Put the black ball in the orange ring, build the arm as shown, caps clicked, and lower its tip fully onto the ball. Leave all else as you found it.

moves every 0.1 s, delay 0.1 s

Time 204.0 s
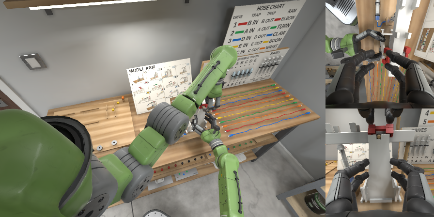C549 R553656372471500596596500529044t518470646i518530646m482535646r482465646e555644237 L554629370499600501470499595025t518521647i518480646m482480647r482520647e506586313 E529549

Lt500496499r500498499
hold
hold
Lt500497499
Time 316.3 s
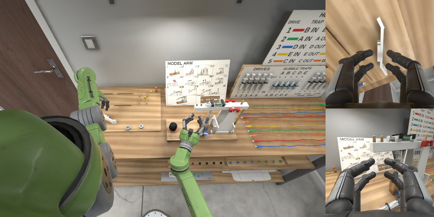C549 R544650365539491592592499461020t519482647i518518647m482518646r482482646e546645236 L408670396500600500452500413030t519523646i518477646m482477646r482523647e439602325 E529549

L500521499
L499525498
L500522498
L500512498
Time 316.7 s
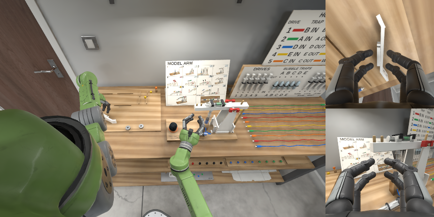C549 R544650365539491592592499461020t519482647i518518647m482518646r482482646e546644236 L407678396500600499452500413030t519523646i518477646m482477646r482523647e438604326 E529549

hold
L501499498
L501499498
Lt500498500i500502500m500502500r500497500
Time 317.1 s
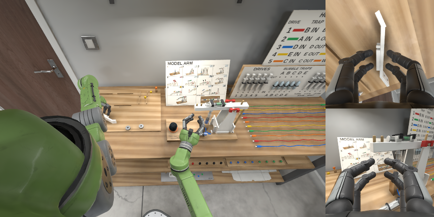C549 R544650365539491592592499461020t519482647i518518647m482518646r482482646e546645235 L407681396500600500452500413030t519523646i518477646m482477646r482523647e438606326 E529549

Lt500495500i500504500m500504500r500495500
Lm500504500r500495500
Lt500495500i500504500m500504500r500495500
Lt500495500i500504500m500504500r500495500
